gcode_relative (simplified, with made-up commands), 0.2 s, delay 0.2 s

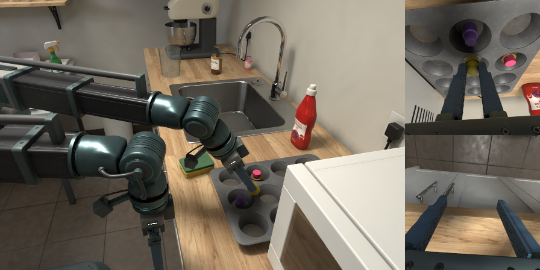R 525 -303 49, 0 0 -100, 0 100 0, 80. L 767 -196 83, 51 0 -86, 0 100 0, 18. Camera 537 -662 559, 19 81 -55, 97 -23 0

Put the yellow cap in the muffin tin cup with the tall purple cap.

T2 G91 G1 X-3.7 Y0.6 Z-4.1 A0.0 B1.8 C0.0 S12.5
